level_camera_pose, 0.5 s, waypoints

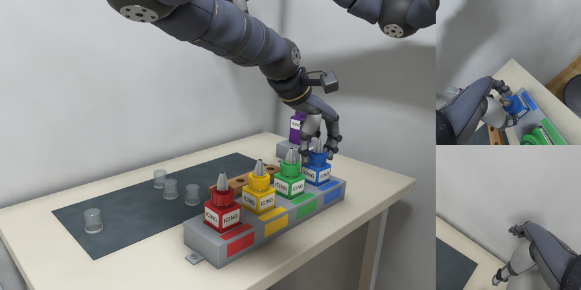R 35 60 957, 0 100 0, -70 0 72, 96, tips 15 -12 123, 21 106 124, 4 106 125, -13 107 122, -28 104 102. L 200 275 702, -1 100 0, -84 0 -54, 44, tips 15 -17 125, 24 -76 126, 6 -76 126, -10 -41 66, -22 -39 59. Camera 374, 0 34 94, 100 0 0
R509515489500600500430500572096t500500500i500500500m500500500r500500500l500500500 L550569426499600500416500446044t500500500i500500500m500500500r500500500l500500500

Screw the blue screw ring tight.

L550569426499600500432499427044r500500499
